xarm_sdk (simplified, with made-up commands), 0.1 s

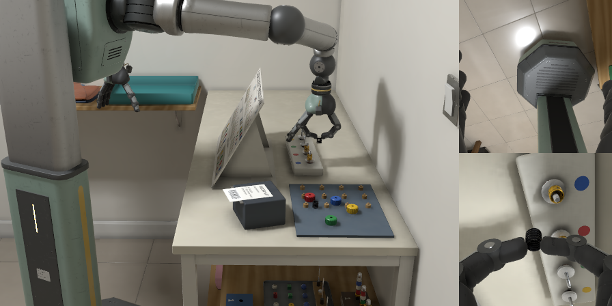R 450 -588 101, 0 0 -100, -31 95 0, 10, tips 0 -16 129, 23 91 138, 0 12 131, -23 91 139. L 454 171 112, 0 0 -100, 0 -100 0, 126, tips 0 76 145, 23 -74 147, 0 -74 147, -23 -74 147. Base. Camera -1171 -1075 721, 83 41 -37, 44 -90 -1
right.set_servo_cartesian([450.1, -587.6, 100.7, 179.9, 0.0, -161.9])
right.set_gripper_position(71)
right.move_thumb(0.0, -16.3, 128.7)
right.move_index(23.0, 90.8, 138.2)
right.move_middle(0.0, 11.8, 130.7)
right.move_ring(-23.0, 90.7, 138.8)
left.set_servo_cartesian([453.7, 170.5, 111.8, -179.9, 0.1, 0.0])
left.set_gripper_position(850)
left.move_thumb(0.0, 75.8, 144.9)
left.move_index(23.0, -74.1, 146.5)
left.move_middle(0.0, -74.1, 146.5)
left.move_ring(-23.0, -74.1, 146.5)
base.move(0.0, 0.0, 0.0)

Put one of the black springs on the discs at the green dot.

right.set_servo_cartesian([488.3, -555.9, 105.4, 179.8, 0.0, -156.4])
right.set_gripper_position(0)
right.move_thumb(0.0, -14.7, 128.0)
right.move_index(23.0, 90.9, 137.7)
right.move_middle(0.0, 9.5, 128.5)
right.move_ring(-23.0, 95.0, 135.1)
left.set_servo_cartesian([453.8, 170.6, 111.8, -180.0, 0.1, 0.0])
base.move(-0.1, 0.0, 0.0)
